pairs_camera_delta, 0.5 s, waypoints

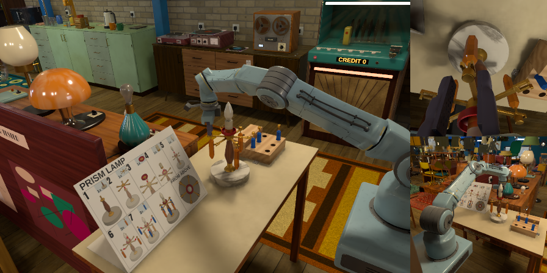R 21 -32 1221, 6 88 47, 13 -47 87, 27. Camera 760, -6 -88 -47

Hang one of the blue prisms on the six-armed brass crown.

position x=+2 y=-55 z=+68 rotation rx=+2.0 ry=-5.0 rz=+12.3
